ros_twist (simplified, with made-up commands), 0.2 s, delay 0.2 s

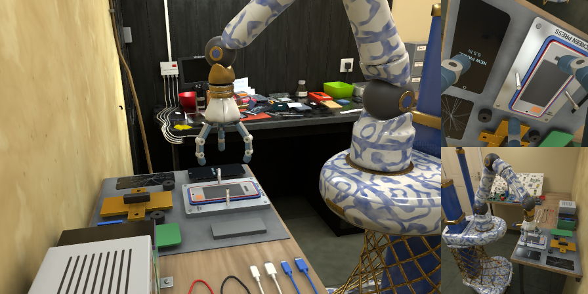R 416 -171 88, 1 3 -100, 34 94 4, 110, tips 0 -64 147, 54 31 147, -55 31 147. Base. Camera 748 570 418, -37 -86 -36, -91 41 -3

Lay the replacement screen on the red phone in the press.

twist: {linear: {x: -0.021, y: -0.059, z: -0.009}, angular: {x: 0.03, y: -0.01, z: 0.08}}
gripper: {position: 0.110}
thumb: {thumb_x: 0.000, thumb_y: 0.000, thumb_z: 0.000}
index: {index_x: 0.000, index_y: 0.000, index_z: 0.000}
middle: {middle_x: 0.000, middle_y: 0.000, middle_z: 0.000}
cmd_vel: {linear: {x: 0.000, y: 0.000}, angular: {z: 0.00}}
